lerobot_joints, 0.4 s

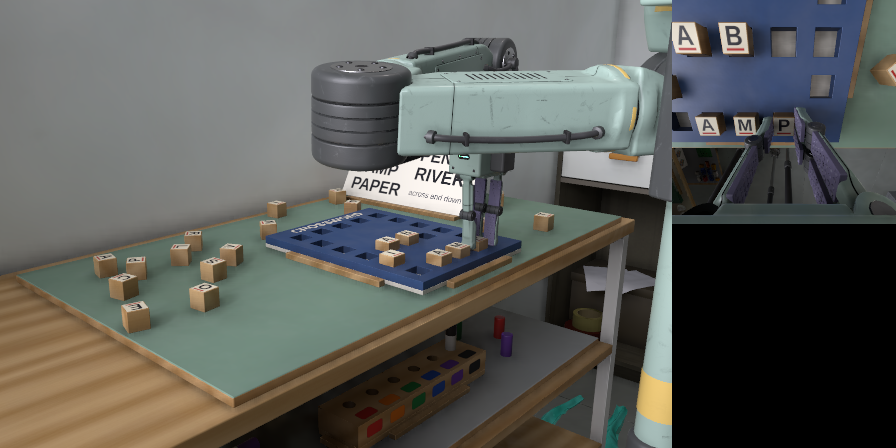R joints -83 89 83 141 -95 -95 98, 522 69 54, 0 0 -100, 41 -91 0, 25. Torso joints 608. Base. Camera -298 618 335, 90 -36 -27, -37 -93 -1
{"j1.pos": -83.5, "j2.pos": 89.0, "j3.pos": 83.1, "j4.pos": 141.3, "j5.pos": -94.6, "j6.pos": -95.1, "j7.pos": 98.0, "grip.pos": 21, "t1.pos": 608.2, "forward.pos": 0.0, "left.pos": 0.0, "turn_left.pos": 0.0}

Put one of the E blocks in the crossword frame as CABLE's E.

{"j1.pos": -83.5, "j2.pos": 88.9, "j3.pos": 83.2, "j4.pos": 141.3, "j5.pos": -94.4, "j6.pos": -95.0, "j7.pos": 98.0, "grip.pos": 33, "t1.pos": 608.2, "forward.pos": -0.1, "left.pos": 0.0, "turn_left.pos": 0.0}
